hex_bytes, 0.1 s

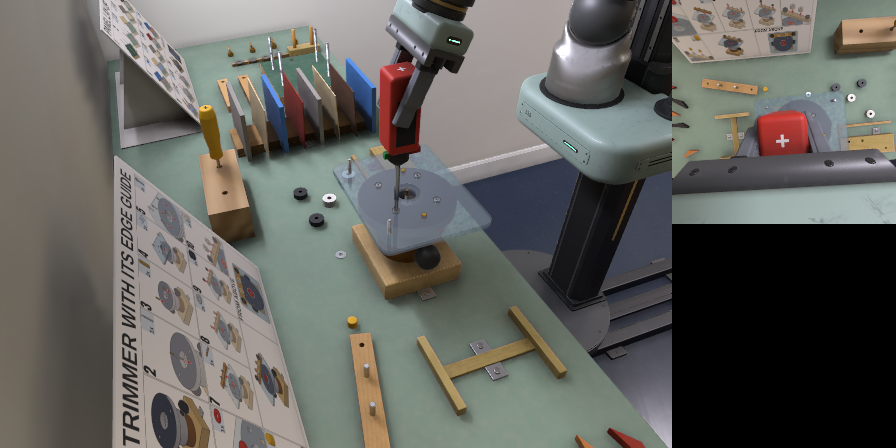R 59 331 596, -37 92 -12, -31 0 95, 42. Base. Camera 641, -3 66 75, 100 5 0

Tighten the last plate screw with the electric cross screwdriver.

82F8097A5800800800B54800800800
